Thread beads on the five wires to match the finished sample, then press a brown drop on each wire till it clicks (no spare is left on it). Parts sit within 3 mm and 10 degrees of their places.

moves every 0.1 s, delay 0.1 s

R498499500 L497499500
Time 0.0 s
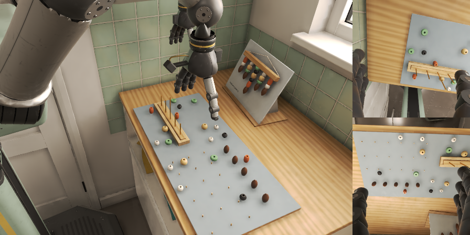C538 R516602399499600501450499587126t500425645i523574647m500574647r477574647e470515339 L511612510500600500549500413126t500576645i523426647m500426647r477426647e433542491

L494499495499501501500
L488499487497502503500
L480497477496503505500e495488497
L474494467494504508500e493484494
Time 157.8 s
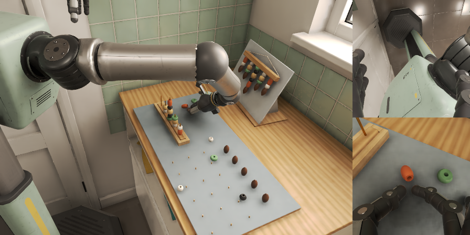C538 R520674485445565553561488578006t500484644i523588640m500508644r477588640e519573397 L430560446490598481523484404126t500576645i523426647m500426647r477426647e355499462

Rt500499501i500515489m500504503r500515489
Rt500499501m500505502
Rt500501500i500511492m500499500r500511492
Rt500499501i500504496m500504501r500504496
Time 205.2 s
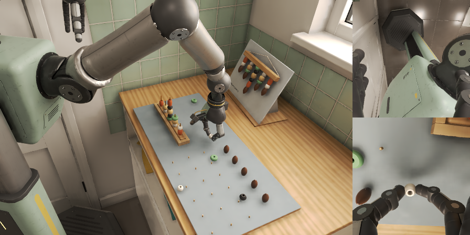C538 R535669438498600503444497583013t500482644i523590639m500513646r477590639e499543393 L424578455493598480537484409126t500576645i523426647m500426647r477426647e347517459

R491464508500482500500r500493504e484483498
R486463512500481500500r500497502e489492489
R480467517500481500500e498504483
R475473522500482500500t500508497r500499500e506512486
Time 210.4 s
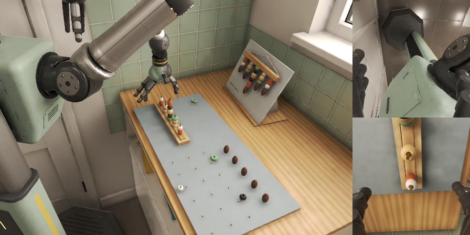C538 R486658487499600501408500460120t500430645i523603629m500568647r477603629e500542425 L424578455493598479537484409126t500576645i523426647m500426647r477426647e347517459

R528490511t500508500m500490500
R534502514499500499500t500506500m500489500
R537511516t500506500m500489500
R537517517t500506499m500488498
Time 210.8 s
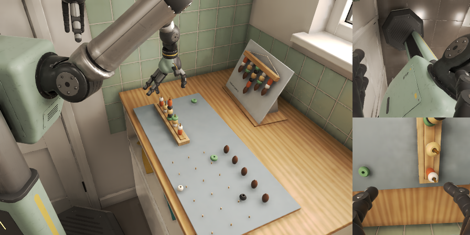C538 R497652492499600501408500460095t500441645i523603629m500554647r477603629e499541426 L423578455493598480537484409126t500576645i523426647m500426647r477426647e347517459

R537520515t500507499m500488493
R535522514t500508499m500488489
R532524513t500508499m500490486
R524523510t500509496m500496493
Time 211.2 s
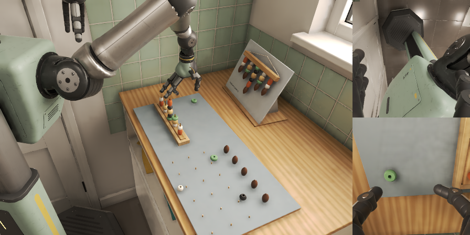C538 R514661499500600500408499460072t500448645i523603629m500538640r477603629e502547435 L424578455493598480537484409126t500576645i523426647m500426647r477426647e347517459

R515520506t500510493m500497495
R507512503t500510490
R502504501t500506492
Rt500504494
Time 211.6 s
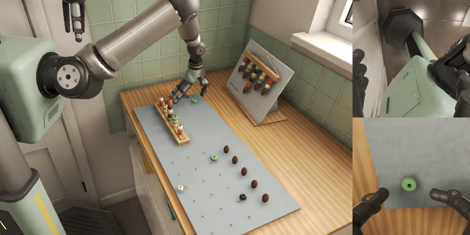C538 R522670502500600500408500460054t500460639i523603629m500532631r477603629e503553441 L424578455493598480537484409126t500576645i523426647m500426647r477426647e347517459

Rt500502495
Rt500502496
Rt500502499m500498499
R499501499t500499502m500498500
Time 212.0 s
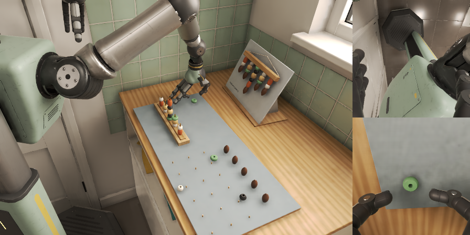C538 R522670502500600500408500460048t500465630i523603629m500531631r477603629e503553441 L424578455493598480537484409126t500576645i523426647m500426647r477426647e347517459

R498509499t500503499m500495500
R498517498t500506498m500492500
R499520499t500510498m500490500
R499517500t500510499m500489500
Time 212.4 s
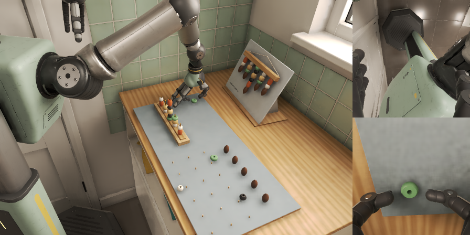C538 R522675502500600500408500460041t500467630i523603629m500527631r477603629e504555443 L423578455493598480537484409126t500576645i523426647m500426647r477426647e347517459

R499509499t500510500m500493500
R499503498t500510500
Rt500509500m500496501
Rt500497500m500498500
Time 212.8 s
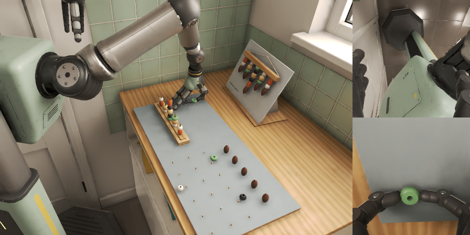C538 R522678502501600501408501460022t500478629i523603629m500519630r477603629e505558444 L423578455493598480537484409126t500576645i523426647m500426647r477426647e347516459

Rt500497499i500498502m500495498r500496503
R499503498i500494505m500494497r500494505
R500497498t500499499r500494505
R500490498t500502500i500493506m500493499r500494505
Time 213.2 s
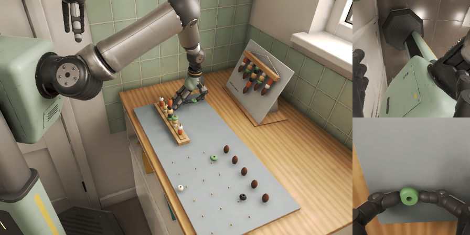C538 R522679502500600500408500460022t500477628i523601630m500516629r477601630e505558444 L423578455493598480537484409126t500576645i523426647m500426647r477426647e347517459

R499483499t500504499i500494505r500494505
R498477499i500494505r500494505
R496470497t500505499i500494505m500494498r500493505
R493464494i500494504r500493505
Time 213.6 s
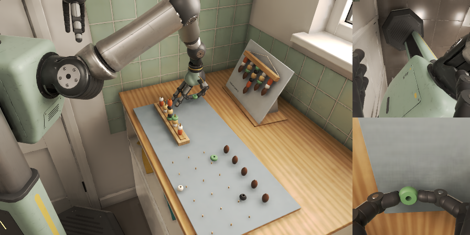C538 R522673502500600500408500460021t500477628i523595636m500515630r477595636e504554442 L424578455493598480537484409126t500576645i523426647m500426647r477426647e347517459

R486461488r500494504e491477482
R478463481i500496502r500494503
R471469475i500496502m500493497r500496502
R466476471i500495503r500497502
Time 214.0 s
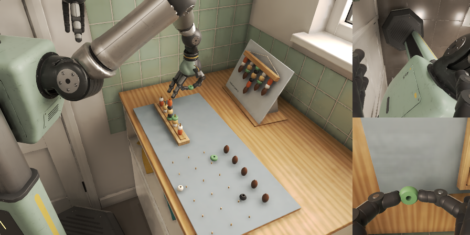C538 R515656496500600501408501460020t500477629i523587641m500515630r477586642e501545432 L424578455493598479537484409126t500576645i523426647m500426647r477426647e347517459

R464483469i500495503r500495502
R463488468
R463493469r500498501
R465497472r500497501
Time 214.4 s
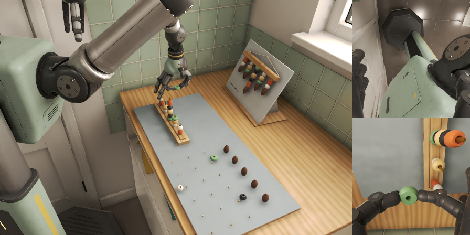C538 R499649483500600501408501460020t500477629i523583643m500515630r477580644e499540417 L424578455493598479537484409126t500576645i523426647m500426647r477426647e347517459

R474503479
R483508486
R492506493
R497502498
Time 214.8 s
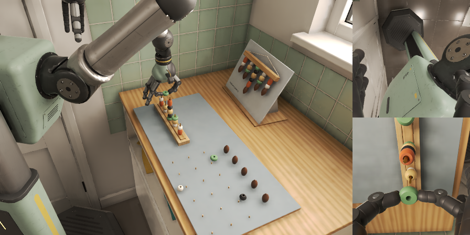C538 R490650476500600501408501460020t500477629i523582644m500515630r477578645e499540410 L423578455493598480537484409126t500576645i523426647m500426647r477426647e347517459

hold
hold
hold
hold
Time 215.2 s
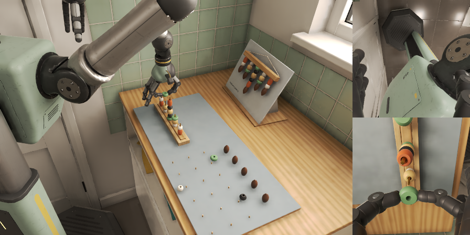C538 R490651476500600500408500460020t500477629i523582644m500515630r477578645e500540411 L424578455493598480537484409126t500576645i523426647m500426647r477426647e347517459

R499505499
R499511500
R499513500
R499511500e503503508
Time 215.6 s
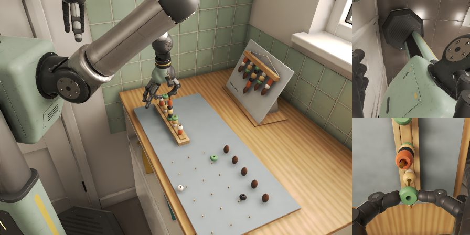C538 R490654476500600500408500460020t500477629i523582644m500515630r477578645e501542412 L424578455493598480537484409126t500576645i523426647m500426647r477426647e347517459

R499509499
R499508499
R499511499
R499514499
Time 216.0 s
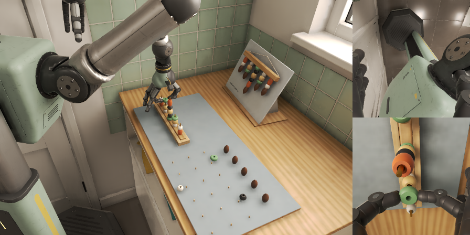C538 R490658476500600500408500460020t500477629i523582644m500515630r477578645e502543415 L423578455493598480537484409126t500576645i523426647m500426647r477426647e347516459

R499509500
hold
hold
R498499499
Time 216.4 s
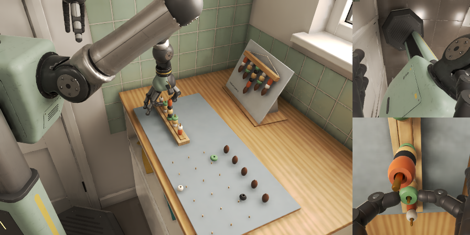C538 R490663476500600500408500460020t500477629i523582644m500515630r477578645e503545417 L424578455493598480537484409126t500576645i523426647m500426647r477426647e347516459

Rt500504499
Rt500500504i500503498m500499504r500504498
R499499499t500483515i500510494m500520516r500511494
Rt500462518i500512492m500544518r500517491
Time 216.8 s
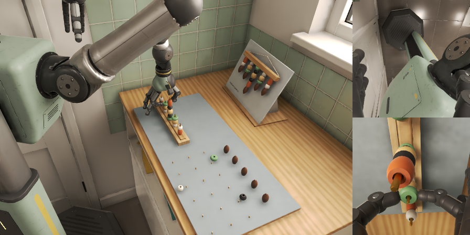C538 R490663476500600500408500460021t500477630i523582644m500515632r477578645e503545417 L424578455493598480537484409126t500576645i523426647m500426647r477426647e347516459

Rt500455512i500513491m500554510r500519488
Rt500463503i500511492r500514489
Ri500509492m500520497r500506495
Rt500489497m500507498r500504496
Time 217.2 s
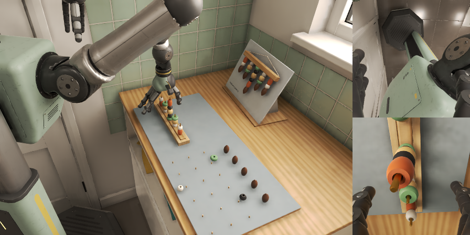C538 R490663476500600500408500460114t500435648i523597634m500567649r477598633e504545416 L424578455493598480537484409126t500576645i523426647m500426647r477426647e347516459

hold
R499497499t500500499m500499499r500504496
R500490498t500504500m500495500
R503481495t500507500m500492500
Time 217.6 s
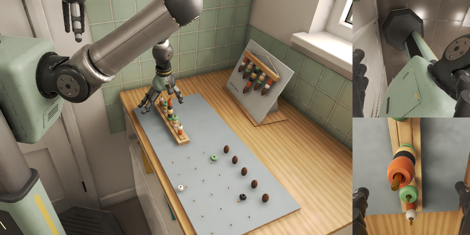C538 R490662476500600500408500460126t500426645i523598633m500573647r477598633e503545416 L424578455493598480537484409126t500576645i523426647m500426647r477426647e347516459

R512474487t500510500m500491500
R522472478499500501500t500510500m500490500
R530478471t500509500m500490500e489492463
R535487466t500507499m500489499e488493466
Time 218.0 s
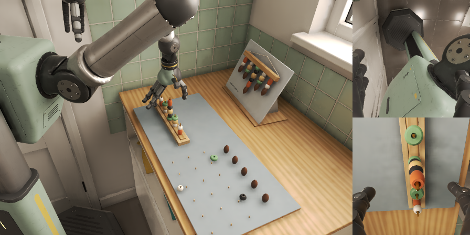C538 R497651469499600500409499459105t500437646i523598633m500561647r477598633e500541405 L423578455493598479537484409126t500576645i523426647m500426647r477426647e347516459

R537494465t500506499m500489499e489495471
R539497465t500506499m500489500e490497476
R539500464499500500500t500507500m500489501e491498481
R537503464t500508500m500489500e493499486
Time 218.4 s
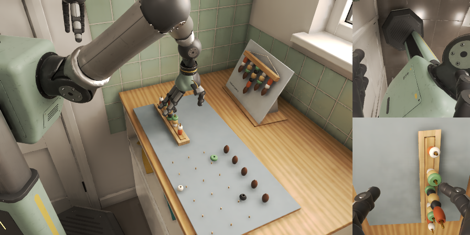C538 R514649454498600500409499459085t500445645i523598633m500548646r477598633e495539391 L424578455493598479537484409126t500576645i523426647m500426647r477426647e347517459

R537505464t500509500m500488500
R537506464500501500500t500509500m500488500
R538508465t500509500m500495500
R538511465499500500500t500509500m500495500
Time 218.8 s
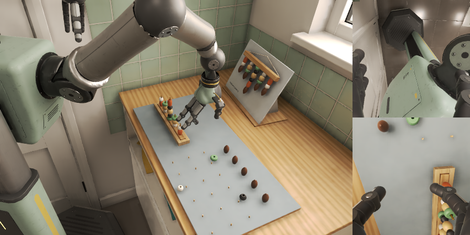C538 R528652441498600500409498460065t500452645i523598633m500536647r477598633e493540386 L424578455493598480537484409126t500576645i523426647m500426647r477426647e347517459

R535515467t500509500m500497500
R531519470499500500500t500509500m500497500
R521520480t500501500
R511518488t500503499i500503497m500492498r500503497
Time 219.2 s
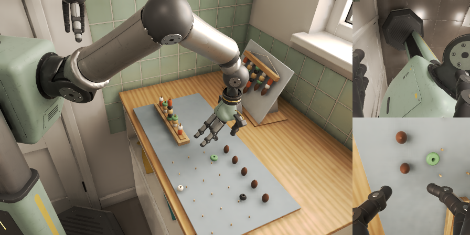C538 R545660425496600499409496460050t500463645i523598633m500531647r477598633e496543385 L424578455493598480537484409126t500576645i523426647m500426647r477426647e347517459

R504511495t500502500i500505496m500499500r500505496
Rt500505500m500501500
Rt500501500m500502501
Rt500503499i500502498m500496499r500502498
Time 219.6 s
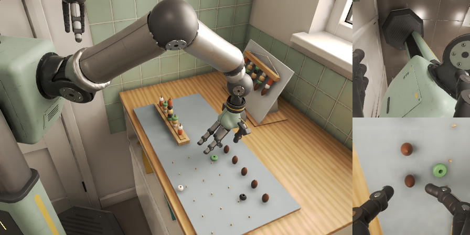C538 R547664423497600499409497460045t500465645i523600631m500529646r477600631e498546386 L424578455493598480537484409126t500576645i523426647m500426647r477426647e346517459

Rt500501500i500502498m500501500r500502498
Rt500503500
R499504500m500498501
R499513500t500506500m500493500
R499518500t500508500m500489500
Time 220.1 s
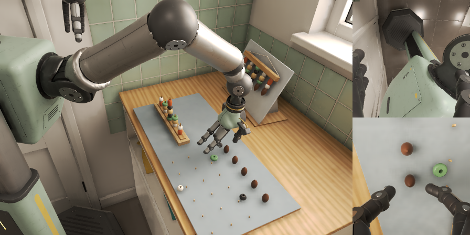C538 R547664423497600499409497460043t500467645i523600631m500529646r477600631e499547386 L424578455493598480537484409126t500576645i523426647m500426647r477426647e347517459

R499516499t500511500m500488500
R499511499t500512500m500493500
Rt500511500m500495500
Rt500501500i500502498m500497499r500502498
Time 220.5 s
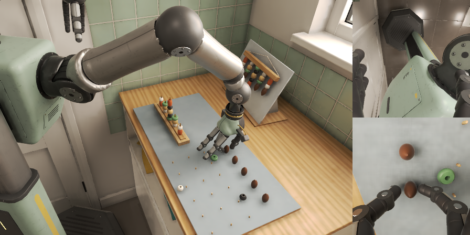C538 R547672423497600499409497460021t500478645i523600631m500516647r477600631e502551387 L424578455493598480537484409126t500576645i523426647m500426647r477426647e347517459

Rt500502499i500501499m500491497r500501499
Rt500504498i500497502m500485495r500497502
Rt500507497i500494505m500487495r500494505
R499498499t500509497i500493505m500488496r500494505
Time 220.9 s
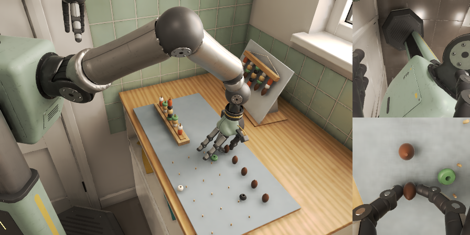C538 R547672423497600499409497460016t500480645i523599633m500513646r477598633e502551387 L423578455493598480537484409126t500576645i523426647m500426647r477426647e347517459

R499494499i500495503r500495503
R499489499i500496502r500496503
R498485500i500494504r500497502
R498482500i500493504r500495503
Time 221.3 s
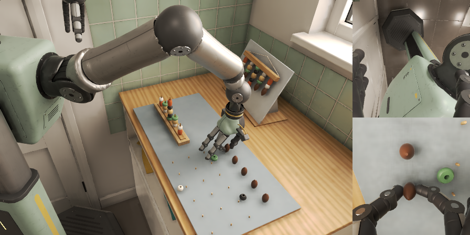C538 R547671423497600499409497460015t500480645i523591638m500513646r477591639e501550386 L424578455493598480537484409126t500576645i523426647m500426647r477426647e347517459

R499478499i500493504r500498501
R492479505r500498501
R479483517i500496502r500497502
R467485528
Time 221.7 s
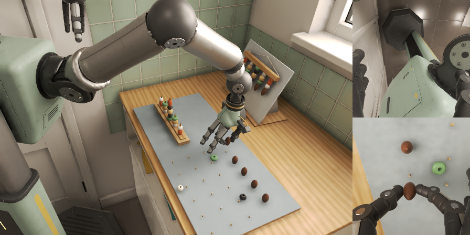C538 R546662424497600499408497460015t500480645i523583643m500513646r477587641e497545386 L424578455493598480537484409126t500576645i523426647m500426647r477426647e347517459

R462482533i500497501
R460479534
R460477534i500497501r500501499
R460476533
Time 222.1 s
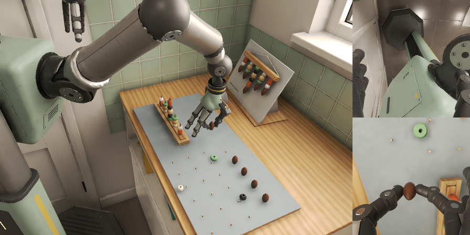C538 R533656436497600499408497460015t500480645i523580644m500513646r477584643e494541386 L424578455493598480537484409126t500576645i523426647m500426647r477426647e347517459

R461476533e504503503
R461477534r500498501e508506505
R461478534
R460480534
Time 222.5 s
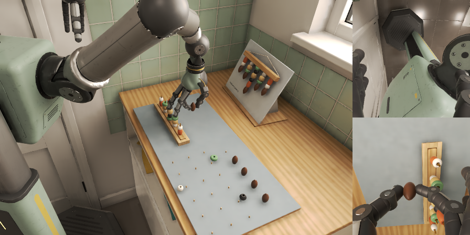C538 R517645452498600499408497460015t500480645i523578645m500513646r477585642e495541388 L423578455493598480537484409126t500576645i523426647m500426647r477426647e347517459

R458483535
R460491534r500498501
R464503531
R473514524
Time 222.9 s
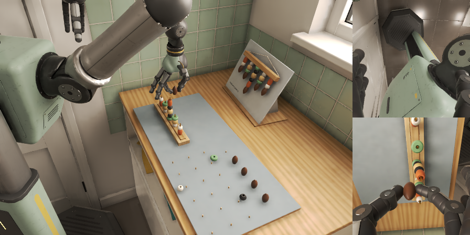C538 R500638467498600498408497460015t500480645i523578645m500513646r477583643e496538399 L424578455493598480537484409126t500576645i523426647m500426647r477426647e347517459

R485521513
R493518504
R497508500
hold
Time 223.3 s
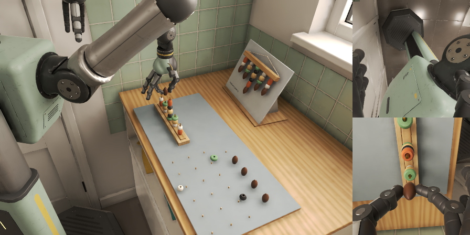C538 R490645476497600498408496460015t500480645i523578645m500513646r477582644e500541408 L424578455493598480537484409126t500576645i523426647m500426647r477426647e347517459

hold
hold
R499505498503500497500
R498510498505500495500e502503496
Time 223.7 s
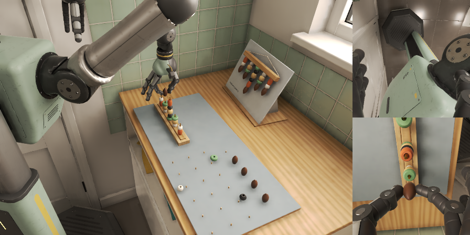C538 R490646476497600499408497460015t500480645i523578645m500513646r477582644e500541408 L423578455493598480537484409126t500576645i523426647m500426647r477426647e347517459

R497511498
R498509498501500498500
R499508499
R499506500
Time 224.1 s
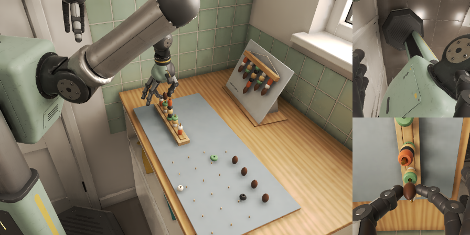C538 R490650475502600503408503460015t500480645i523578645m500513646r477582644e501542408 L424578455493598480537484409126t500576645i523426647m500426647r477426647e347517459

R499505500
R499503499
hold
hold
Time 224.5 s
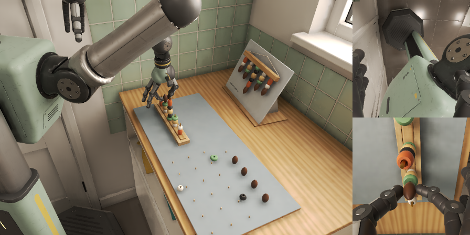C538 R490653476502600503408503460015t500480645i523578645m500513646r477582644e502544409 L424578455493598480537484409126t500576645i523426647m500426647r477426647e347517459

hold
R499501499t500514494i500503499m500480491r500500499
R499503499t500522490m500470483
R499504499i500501500m500469482r500499500
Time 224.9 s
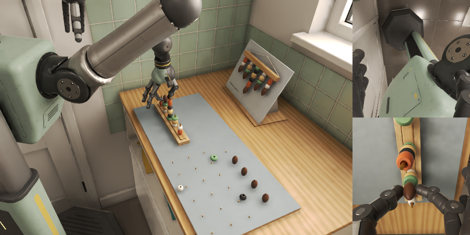C538 R490653475502600503408503460015t500480645i523578645m500513646r477581644e502544409 L423578455493598480537484409126t500576645i523426647m500426647r477426647e347517459

R498504500t500522490m500468482r500498501
R498506499t500523489i500498501m500467481r500497501
R499507499t500524488m500465479
Rt500525488r500498501
